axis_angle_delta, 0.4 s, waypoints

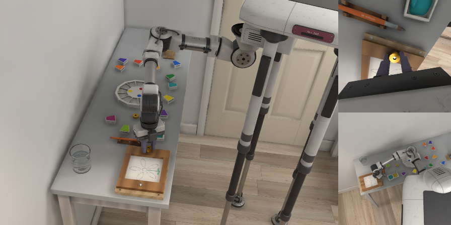R 429 486 47, 0 0 -100, -64 -77 0, 27. Base. Camera -74 1442 1099, 32 -71 -63, -89 -44 5

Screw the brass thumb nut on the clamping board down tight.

position: 0.0 -0.1 0.1; rotation: -0.01 0.00 1.00 48.2; gripper: 4.1
base: 0.0 0.1 0.0
